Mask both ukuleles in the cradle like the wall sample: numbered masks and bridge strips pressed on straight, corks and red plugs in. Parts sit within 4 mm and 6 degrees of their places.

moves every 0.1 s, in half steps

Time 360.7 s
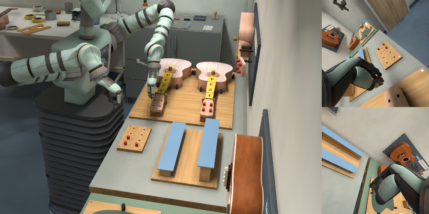C529 R467658539500600500584500446000t517537567i515539604m505537562e375632546 L497697638503600508501492600005t513470604i521453606m505453605e512618724

L515520589508500499500
L512536569508500499500
L505536542
L501528518
L498514506502500500500
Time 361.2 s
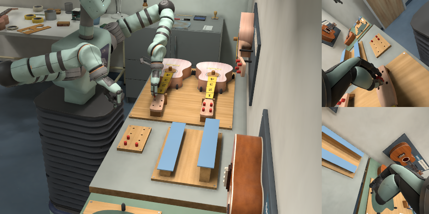C529 R467658539500600500584500446000t517537567i515539604m505537562e375632546 L500704656503599513501487599005t513470604i521453606m505453605e513622736

L498502502
hold
hold
L498506506
L499514508
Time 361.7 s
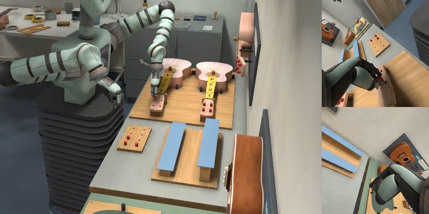C529 R467658539500600500584500446000t517537567i515539604m505537562e375632546 L500706657503599513501487599005t513470604i521453606m505453605e513623736

L500514504
L502510500
L502508500
L500508504
L498510506
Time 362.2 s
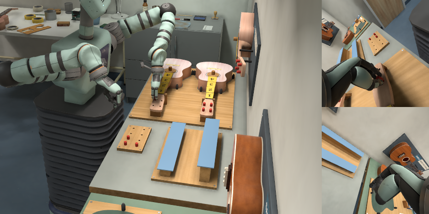C529 R467658538500600500584500446000t517537567i515539604m505537562e375632546 L501710657503599513501487599004t513470604i521453606m505453605e514625736

L498510506
L498506504
hold
hold
hold
L498498504
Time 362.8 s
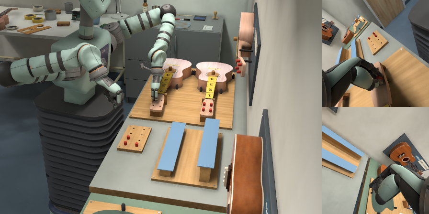C529 R467658538500600500584500446000t517537567i515539604m505537562e375632546 L501711657503599513501487599004t513470604i521453606m505453605e515627736

L496498504
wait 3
Lt500494499i499504499m500503499
Lt500499500i500501500m500501500
Lt500501500i500499500m500499500
Lt500501500i500498500m500498500
L498500504t500502500i500497500m500497500
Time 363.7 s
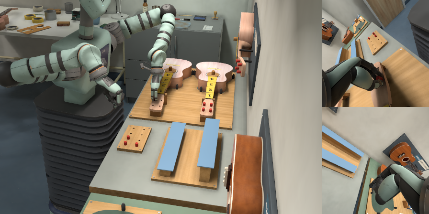C529 R467658538500600500584500446000t517537567i515539604m505537562e375632546 L500711657503599513501487599008t513472605i521451606m505451605e515627736

Lt500502500i500497500m500497500
Lt500508500i500491500m500491500
Lt500509500i499490500m500490500
hold
Lm501496500
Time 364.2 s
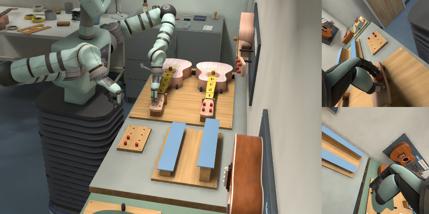C529 R467658539500600500584500446000t517537567i515539604m505537562e375632546 L500712658503599513501487599028t513481605i520440606m505441605e515627736

hold
hold
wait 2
L498490500
L498480498
L495464490
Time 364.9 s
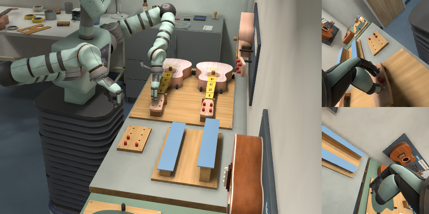C529 R467658539500600500584500446000t517537567i515539604m505537562e375632546 L500710657503599513501487599029t512482605i520440606m506440605e514626736

L490444477
L496440454498500500500
L514454431496500500500
L535474419494500500500
L549490416e513520433
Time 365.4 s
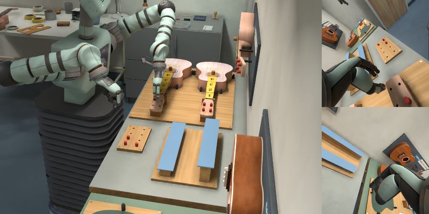C529 R467658538500600500584500446000t517537567i515539604m505537562e375632546 L505698640503599511501489599030t513482605i520440606m506440605e513620726

L551496414494500500500e512528429
L545498410494500500500e510532431
L523502410494500500500e506534425
L492506408492500501500e497528420
L463510415492500501500e487514419
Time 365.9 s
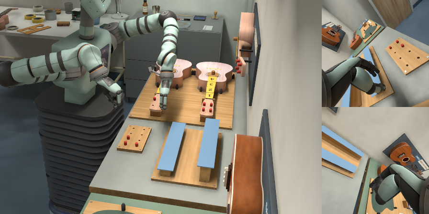C529 R467658539500600500584500446000t517537567i515539604m505537562e375632546 L510699614501600507502493600030t513482605i520440606m506440605e515627705

L438512427492500499500e480502425
L421512440494500498500e470490428
L412512451494500500500
L408512457494500500500
L408512459494500500500
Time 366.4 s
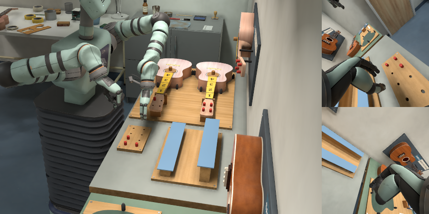C529 R467658538500600500584500446000t517537567i515539604m505537562e375632546 L488703599501600502502498600030t513482605i520440606m506440605e506624686

L413518461
L419530466496500500500
L442548477
L473562490
L494560500
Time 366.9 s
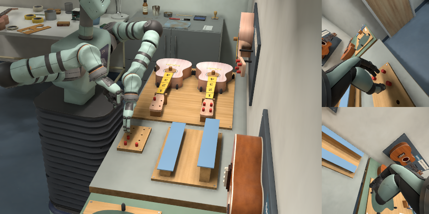C529 R467658538500600500584500446000t517537567i515539604m505537562e375632546 L473714591501600501502499600030t513482605i520440606m506440605e498629672

L498542504
L498522504498500500500
hold
hold
hold
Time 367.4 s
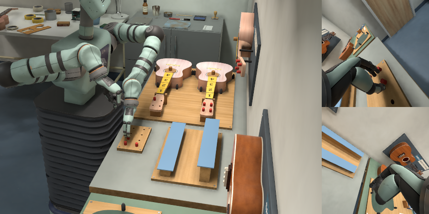C529 R467658538500600500584500446000t517537567i515539604m505537562e375632546 L472721592500600500502500600030t513482605i520440606m506440605e499635671

hold
L500498502
Lt500495500i500505500m500503500
L498506502t500493500i500507500m500505500
L498514504t500493500i500507500m500505500
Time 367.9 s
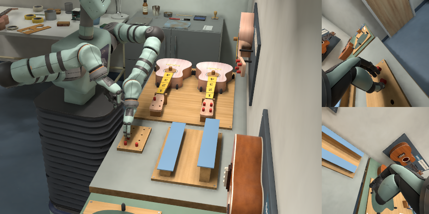C529 R467658538500600500584500446000t517537567i515539604m505537562e375632546 L473722592500600500502500600021t513477605i520445606m506443605e499636671

L498518504t500494500i500507500m500505500
L500518504t500495500i500507500m500505500
Lt500495500i500507500m500505500
Lt500494500i500508499m500506500
L498498502t500499499i500505499m500506500
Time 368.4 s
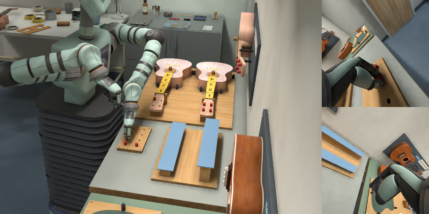C529 R467658538500600500584500446000t517537567i515539604m505537562e375632546 L473725592500600500502500600008t512472605i520452606m506450606e500640670

Li500502499m500506500
Lt501495499i499504499m500501500
Lt501488497i499505498m500501498
Lt501484496i498507498m499503498
L498494504t502483495i498508497m499505497
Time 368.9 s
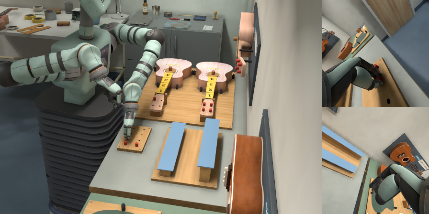C529 R467658539500600500584500446000t517537567i515539604m505537562e375632546 L473725592500600500502500600005t512470605i521454606m505452605e500640670

L498484502
L498470502i498509497m500506497
L503444508t503486495e490450505
L505420514
L512406523
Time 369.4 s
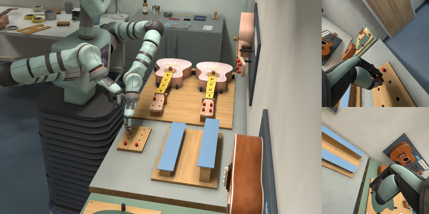C529 R467658538500600500584500446000t517537567i515539604m505537562e375632546 L474712593500600500502500600004t512470605i522454606m506452605e499629673

L519406537
L533424560504500500500
L543450581506500500500
L550476590506500500500
L552492596506500500500i496509496e529484580
